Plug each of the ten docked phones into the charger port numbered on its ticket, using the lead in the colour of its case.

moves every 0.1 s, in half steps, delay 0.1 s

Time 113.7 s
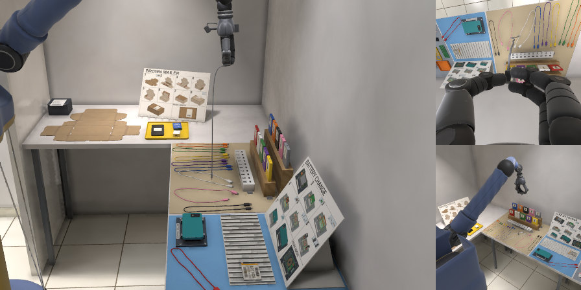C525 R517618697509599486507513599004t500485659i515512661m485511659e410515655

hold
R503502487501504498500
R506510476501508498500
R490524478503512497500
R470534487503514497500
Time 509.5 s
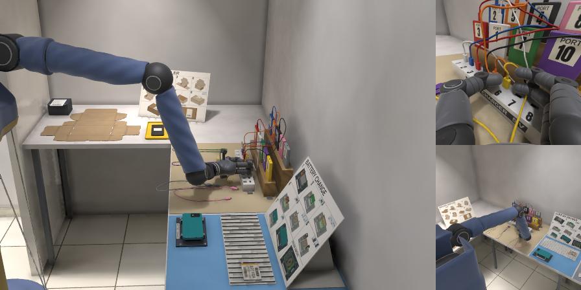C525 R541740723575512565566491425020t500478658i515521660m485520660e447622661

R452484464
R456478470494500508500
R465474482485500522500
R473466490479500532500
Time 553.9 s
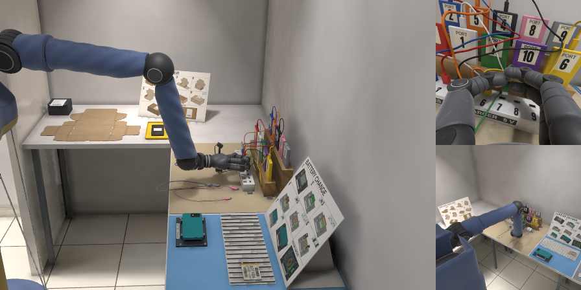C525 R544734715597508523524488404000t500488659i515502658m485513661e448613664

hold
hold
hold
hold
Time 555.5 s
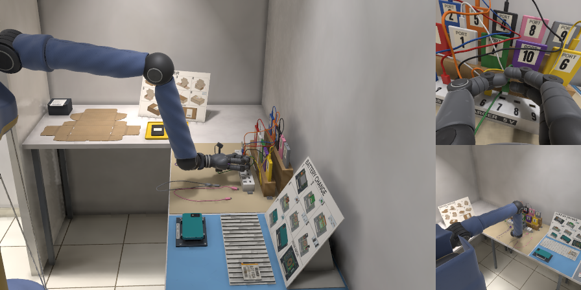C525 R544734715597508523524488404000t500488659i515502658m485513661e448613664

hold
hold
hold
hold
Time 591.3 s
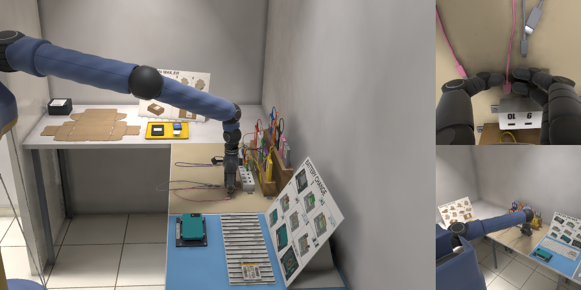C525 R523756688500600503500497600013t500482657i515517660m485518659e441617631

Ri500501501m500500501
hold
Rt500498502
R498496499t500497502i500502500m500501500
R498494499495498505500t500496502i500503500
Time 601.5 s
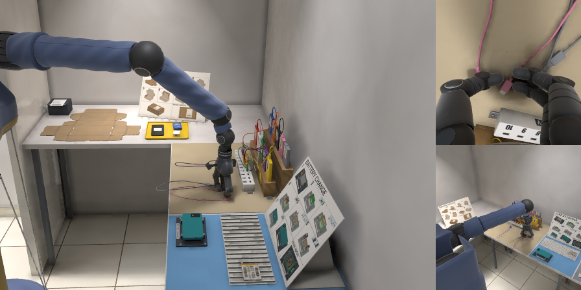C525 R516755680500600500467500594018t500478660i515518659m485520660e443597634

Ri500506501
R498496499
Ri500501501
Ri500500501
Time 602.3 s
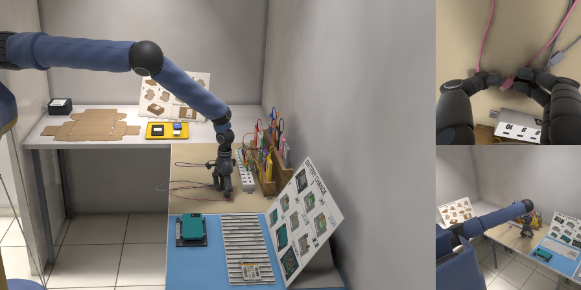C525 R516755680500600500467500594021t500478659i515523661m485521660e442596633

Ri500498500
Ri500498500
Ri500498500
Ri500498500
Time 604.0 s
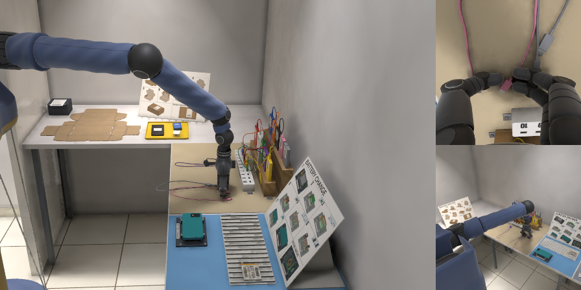C525 R515755681501600501505499600016t500480659i515517659m485518660e442598632

R497498505502530500500
R497500505502520500500
R497504503500508500500i500504502
R496502501
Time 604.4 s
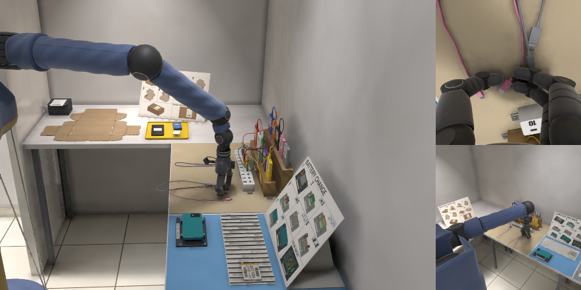C525 R515755683501600502525497597016t500480659i515517659m485518660e442599631

R498500500500500500500
Ri500505503
hold
Ri500505504
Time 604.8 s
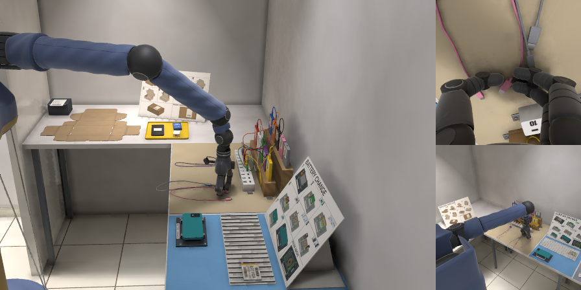C525 R515755683501600502526497597015t500480658i515517659m485518660e442599631

Ri500505504
R498496500
R498492500i500506504
R496488501
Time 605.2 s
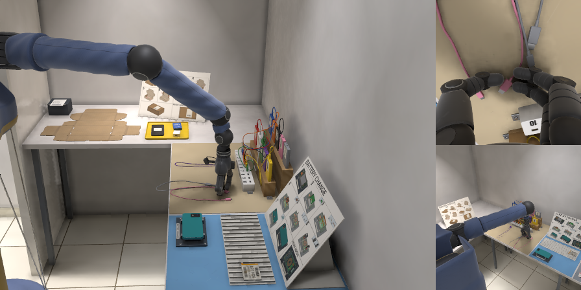C525 R515755683501600503526497597016t500480658i515518659m485518660e442599631

R496484501
R496478499i500501501
R495482497i500497498
Ri500496497
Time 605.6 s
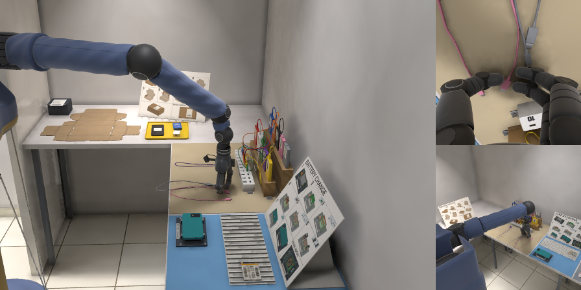C525 R515752683501600502526497597018t500480659i515523663m485518660e441598629

hold
hold
hold
R498496500t500501500i500499500
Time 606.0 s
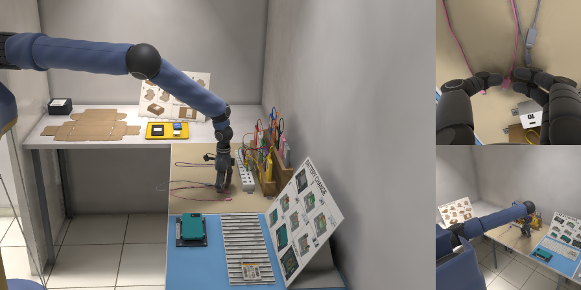C525 R515752683501600502526497597017t500480659i515519660m485518660e441598629

R500496500500510500500t500501499m500498499
R502498501500522500500t500501500m500499500
R502502501500528500500
R502502501500528500500
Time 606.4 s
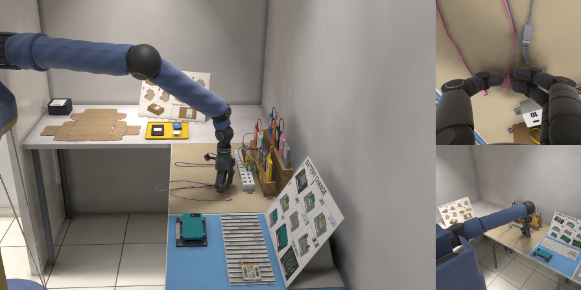C525 R516752683501600502536497593015t500481658i515518660m485517660e441598629

R502508500500520500500
R500514500
R498514500
R496512501
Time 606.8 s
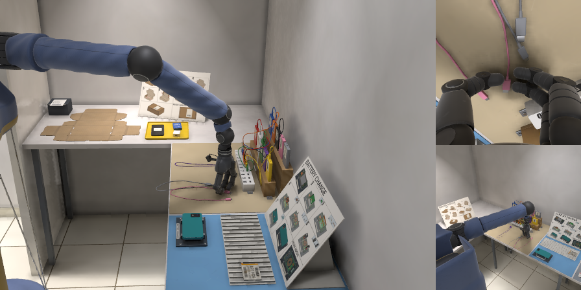C525 R516755683501600502547498588015t500481659i515518660m485518660e442600631

R496506499
Rt500499501
Rm500501500
hold
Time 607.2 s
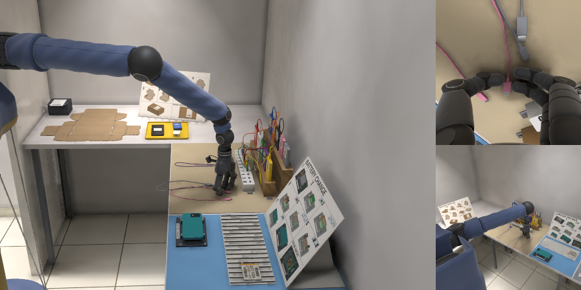C525 R516756683501600502547498588014t500482658i515518660m485517660e442600632

Rt500498502
R496502501
Rt500500502i500498501m500498501
Rt500503501i500495500m500496500
R496500501m500495500
Rt500500501i500495500m500499500
R497500503t500498501i500495500
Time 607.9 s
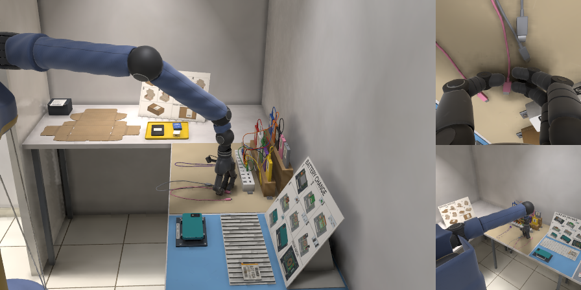C525 R516756683501600502547498588010t500483658i515514660m485516660e442600632

R497498503i500495500m500501500
Ri500495500
Rt500501500i500500499m500498500
Rt500504499i500499499m500496499
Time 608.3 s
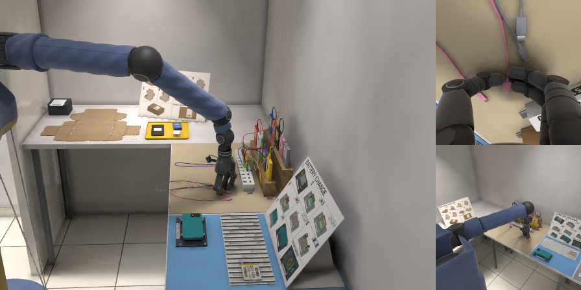C525 R516756683501600502547498588008t500482658i515509660m485516660e442600632

Rt500507498i500498498m500494498
Rt500506497i500497498
Rt500506497i500496498m500494497
Rt500502499i500498500m500496499
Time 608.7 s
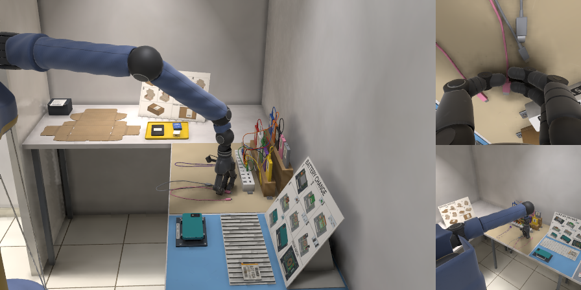C525 R516756683501600502546498589002t500486657i515507658m485513660e442600631

Rt500500501i500501501m500498500
R498498499i500501501
R498494499t500501500
R498488499t500502500i500499500m500497499
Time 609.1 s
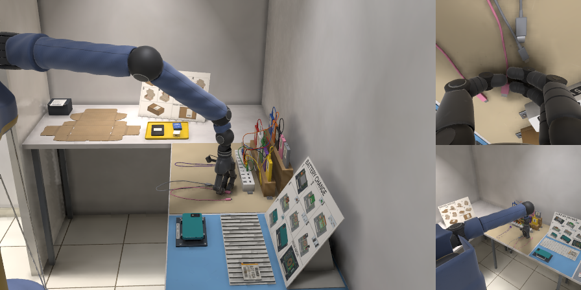C525 R516756683501600502546498589001t500486657i515507658m485513660e442600631

R498482499
R496470499
R496458499500496500500
R498458499501474496500i500499500m500498499
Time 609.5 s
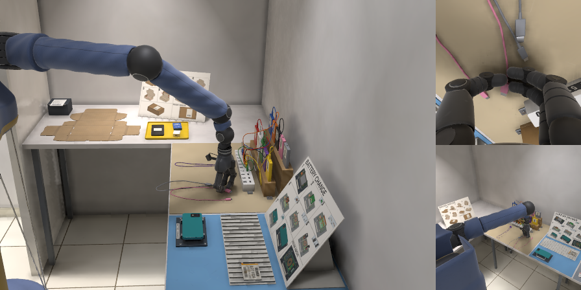C525 R516753683501600502546498589000t500487658i515506659m485511660e441599629

R498468500500448492500
R498474500500434490500t500502499e497480497
R496476501498430490500e497482497
R498478500497430488500e498480499
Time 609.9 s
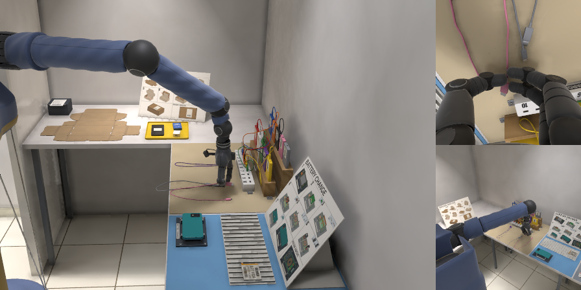C525 R516745683506600503515496599000t500487658i515506659m485511659e439594625

R499478502497432486500e498478500
R499478502494434485500e498480500
R499480504494432483500
R499482506494432483500
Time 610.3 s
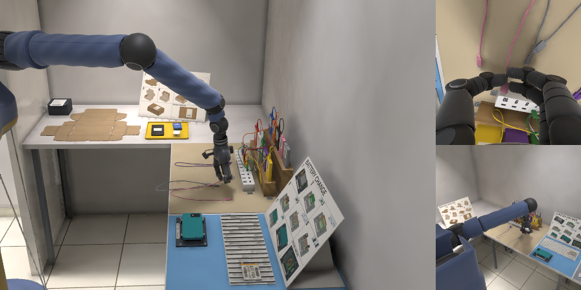C525 R517741684513599505463500593000t500487658i515506659m485511659e438587622

R499482506491434482500
R501482506489434480500
R502484508487434479500e499482506
R502486510487434479500e499486506
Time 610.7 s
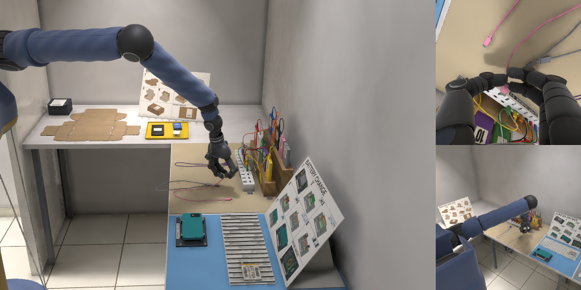C525 R517738685523597508423513562000t500487658i515506659m485511659e436580622

R502486510484436477500e500484510
R502488510482438476500e504486516
R503490514481438474500
R505492513481438472500
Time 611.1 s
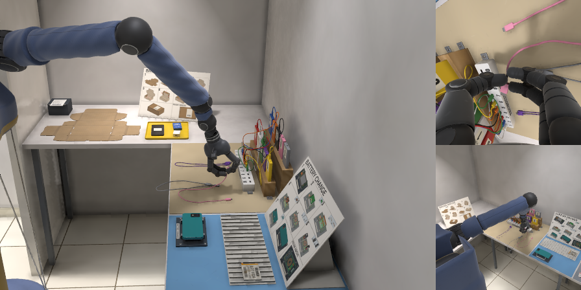C525 R519735687533594510407530522000t500487658i515506659m485511659e435575622

R505492513478440470500
R505492511476442469500
R503492514474444467500e510500522
R503492514471446464500e512506526
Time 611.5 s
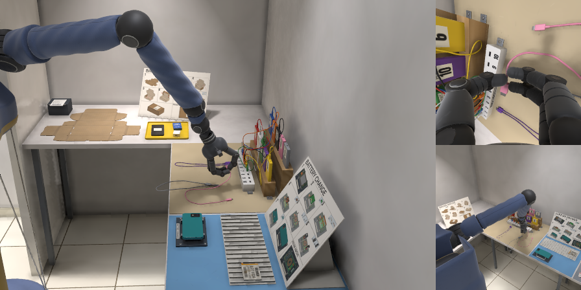C525 R521734690547587514417549474000t500487658i515506659m485511659e436570626

R505492513470448462500e514506532
R506494515468452462500e517514535
R506494515467454459500
R506494517465456457500
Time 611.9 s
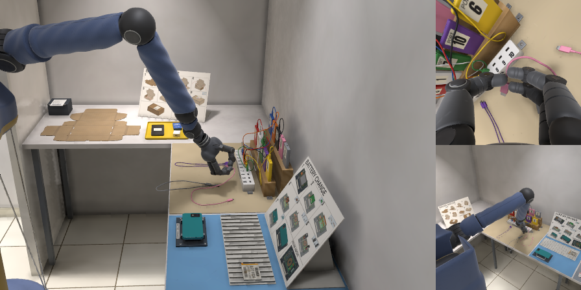C525 R523732694564574518455556430000t500487658i515506659m485511659e437569631

R506494515462460456500
R509496518462464452500i500498500m500498500
R511496520463468449500
R511496520463472447500
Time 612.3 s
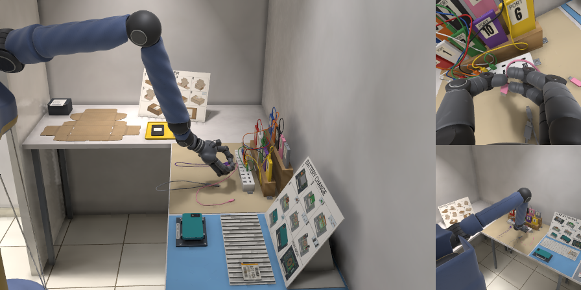C525 R525731698580556522497541409000t500487658i515506659m485511659e441574641

R511498518464476447500t500503499m500498499
R514500517467482448500
R518502516469488450500m500497499
R524502515474492451500
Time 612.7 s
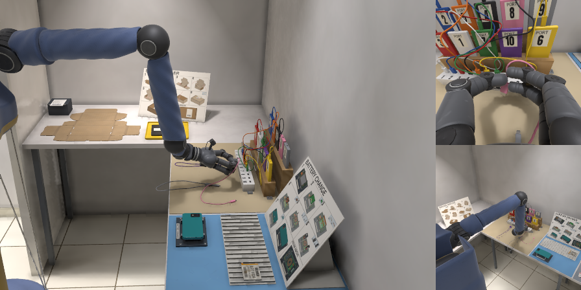C525 R529730702591531526524510404000t500487658i515505660m485510659e446589653

R539506515479496456500i500498499
R553510516485498464500
R557512515493498479500
R548508511t500503498
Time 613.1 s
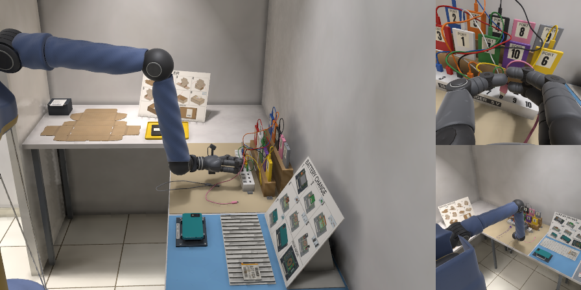C525 R538731706596507527528486405000t500487659i515505660m485510659e448611662

R526502504
hold
hold
hold
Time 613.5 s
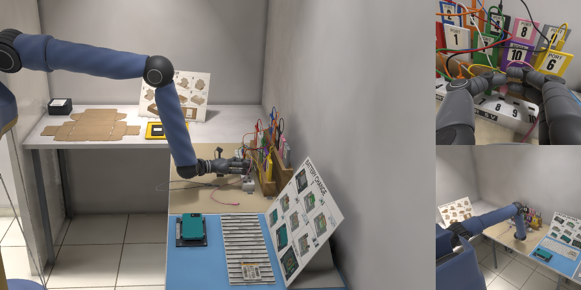C525 R545733707596504527528484405000t500487659i515505660m485510659e448616663

R498496500
hold
hold
hold
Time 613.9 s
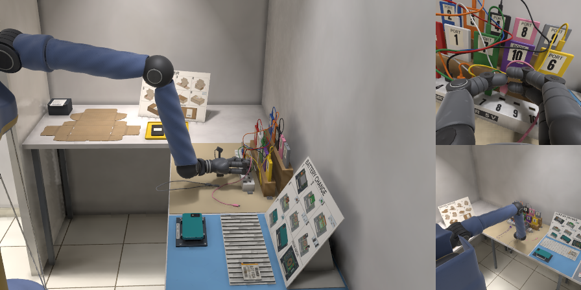C525 R545733707596504527528484405000t500487659i515505660m485510659e448616663

hold
hold
hold
hold
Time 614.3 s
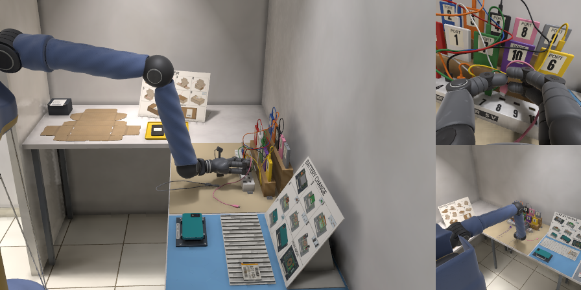C525 R545733707596504527528484405000t500487659i515505660m485510659e448615663

hold
hold
hold
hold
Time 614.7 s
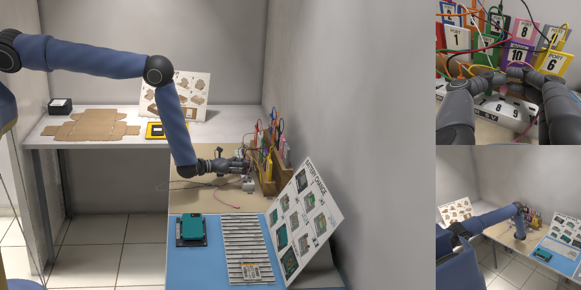C525 R545733707596504527528484405000t500487659i515505660m485510659e448615663

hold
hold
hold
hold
